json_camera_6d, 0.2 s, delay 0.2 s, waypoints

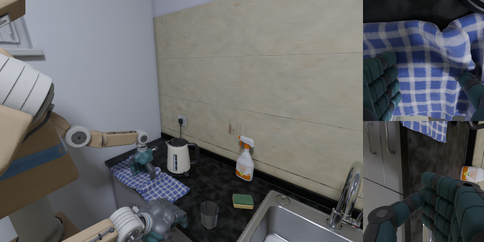R -31 388 686, 46 39 80, 43 -89 18, 0, tips 0 -11 179, 43 7 184, 14 7 184, -14 7 184, -43 7 184. L -234 338 1116, 1 93 37, 72 25 -64, 111, tips 0 78 177, 43 -58 184, 14 -58 184, -14 -58 184, -43 -58 184. Camera 1515, -3 -94 -34
{"right": {"position": [-0.031, 0.388, 0.686], "rotation": [-0.778, -0.256, 0.574, 0.426, -0.886, 0.182], "gripper": 0.000, "thumb": [0.000, -0.011, 0.179], "index": [0.043, 0.007, 0.184], "middle": [0.014, 0.007, 0.184], "ring": [-0.014, 0.007, 0.184], "little": [-0.043, 0.007, 0.184]}, "left": {"position": [-0.234, 0.338, 1.116], "rotation": [0.690, -0.271, 0.671, 0.724, 0.251, -0.643], "gripper": 0.111, "thumb": [0.000, 0.078, 0.177], "index": [0.043, -0.058, 0.184], "middle": [0.014, -0.058, 0.184], "ring": [-0.014, -0.058, 0.184], "little": [-0.043, -0.058, 0.184]}}

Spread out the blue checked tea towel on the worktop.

{"right": {"position": [-0.031, 0.388, 0.686], "rotation": [-0.778, -0.256, 0.574, 0.426, -0.886, 0.182], "gripper": 0.000, "thumb": [0.000, -0.011, 0.179], "index": [0.043, 0.005, 0.184], "middle": [0.014, 0.006, 0.183], "ring": [-0.014, 0.006, 0.183], "little": [-0.043, 0.005, 0.184]}, "left": {"position": [-0.234, 0.338, 1.116], "rotation": [0.689, -0.273, 0.671, 0.724, 0.243, -0.645], "gripper": 0.063, "thumb": [0.000, 0.049, 0.179], "index": [0.043, -0.052, 0.183], "middle": [0.014, -0.052, 0.183], "ring": [-0.014, -0.052, 0.183], "little": [-0.043, -0.052, 0.183]}}
